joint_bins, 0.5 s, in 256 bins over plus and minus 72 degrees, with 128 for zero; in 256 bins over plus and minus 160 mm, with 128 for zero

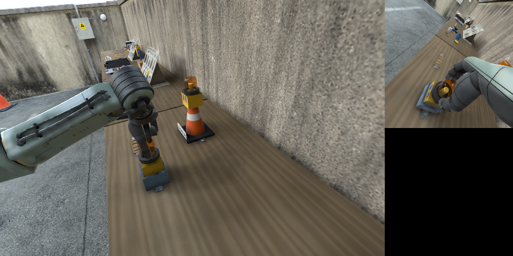R joints -12 31 75 36 -97 -73, 628 240 149, 1 0 -100, -4 100 0, 60, tips 19 17 149, 31 96 150, 8 95 150, -13 49 80. Torso joints 793. Base. Camera 699 -263 503, 14 83 -53, 97 -22 -9

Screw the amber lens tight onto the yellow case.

124 154 80 123 107 61 132 128 128 128 128 128 128 128 128 128 128 128 128 128 128 128 128
